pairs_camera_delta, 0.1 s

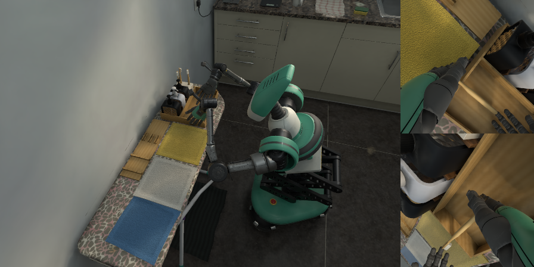R 8 -218 1528, -37 70 -61, -27 54 80, 28, tips 56 104 74, 27 144 97, 5 149 107, -18 145 97, -40 123 85. L -3 -146 1440, 14 -35 93, 59 -72 -36, 27, tips 55 -104 75, 26 -141 101, 4 -150 105, -18 -145 97, -40 -123 85. Base. Camera 1903, -5 -65 -76

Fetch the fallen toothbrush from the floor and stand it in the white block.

R: position x=+1 y=-6 z=-1 rotation rx=-1.4 ry=-0.4 rz=+0.1 grip=-4 thumb thumb_x=+0 thumb_y=+0 thumb_z=+0 index index_x=+0 index_y=+0 index_z=+1 middle middle_x=+0 middle_y=-7 middle_z=+6 little little_x=+0 little_y=+0 little_z=+0 | L: position x=-2 y=+0 z=-5 rotation rx=+1.3 ry=+0.6 rz=+0.1 grip=-4 thumb thumb_x=+0 thumb_y=+0 thumb_z=+1 index index_x=+0 index_y=-3 index_z=-4 middle middle_x=+1 middle_y=+8 middle_z=+9 ring ring_x=+0 ring_y=+0 ring_z=+0 little little_x=+0 little_y=+0 little_z=+0
